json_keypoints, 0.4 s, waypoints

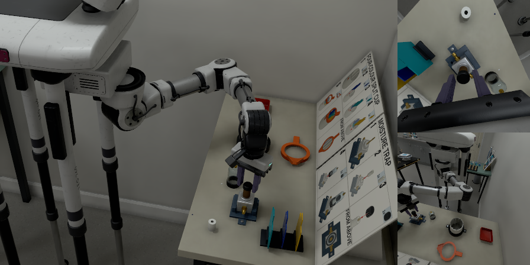R 632 -81 101, 0 1 -100, -91 41 1, 39. Base. Camera 635 -1119 1037, -12 80 -59, 98 18 4
{"arm": {"points": [632.0, -82.2, 220.5, 658.3, -93.5, 100.4, 604.9, -69.4, 100.7]}, "base": [0.0, 0.0, 0.000]}

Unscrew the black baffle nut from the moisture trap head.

{"arm": {"points": [632.2, -82.4, 220.5, 638.4, -110.0, 100.3, 624.9, -53.0, 100.8]}, "base": [-0.1, -0.1, 0.000]}
